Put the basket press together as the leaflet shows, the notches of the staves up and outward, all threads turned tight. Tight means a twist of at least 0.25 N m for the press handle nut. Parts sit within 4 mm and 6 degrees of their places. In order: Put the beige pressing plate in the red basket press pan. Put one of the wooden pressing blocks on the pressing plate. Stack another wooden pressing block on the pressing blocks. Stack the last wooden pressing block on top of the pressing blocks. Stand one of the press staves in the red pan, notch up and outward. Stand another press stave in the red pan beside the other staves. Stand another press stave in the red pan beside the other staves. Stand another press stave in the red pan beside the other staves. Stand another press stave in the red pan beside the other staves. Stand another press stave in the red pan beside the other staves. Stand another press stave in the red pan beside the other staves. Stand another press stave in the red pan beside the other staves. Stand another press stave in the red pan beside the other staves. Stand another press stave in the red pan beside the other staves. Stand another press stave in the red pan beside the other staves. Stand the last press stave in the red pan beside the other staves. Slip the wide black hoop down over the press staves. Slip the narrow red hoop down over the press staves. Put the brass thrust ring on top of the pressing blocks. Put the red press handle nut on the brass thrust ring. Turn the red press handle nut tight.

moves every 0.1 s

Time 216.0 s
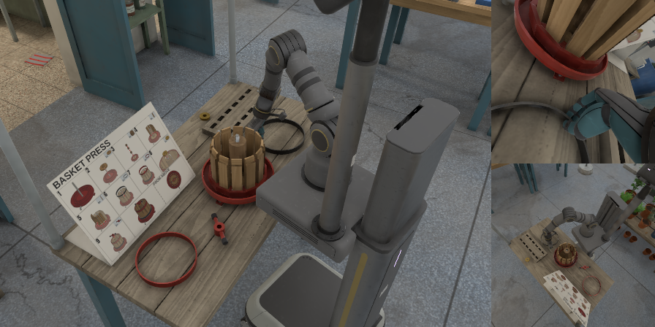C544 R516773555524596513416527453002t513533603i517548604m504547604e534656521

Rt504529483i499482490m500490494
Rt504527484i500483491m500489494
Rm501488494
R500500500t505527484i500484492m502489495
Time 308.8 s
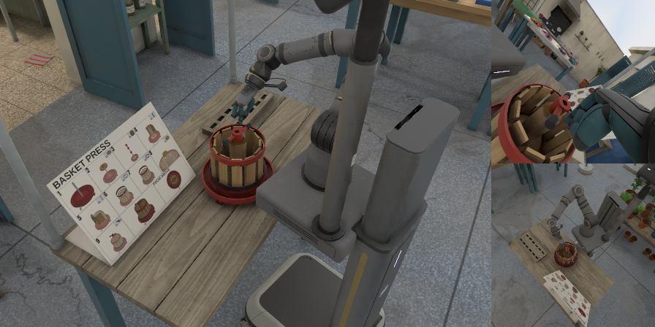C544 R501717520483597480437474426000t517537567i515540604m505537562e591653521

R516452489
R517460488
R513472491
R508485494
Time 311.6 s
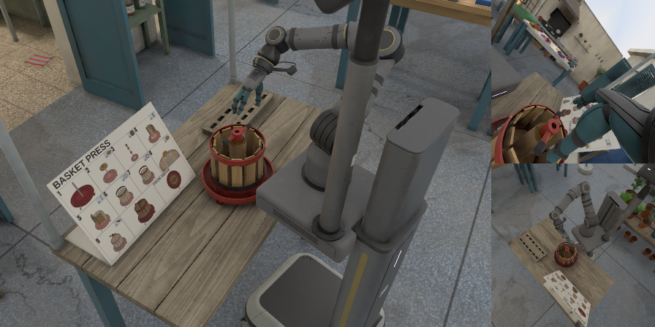C544 R507702515483597480437474426081t513489603i518588605m503590606e598648512

done
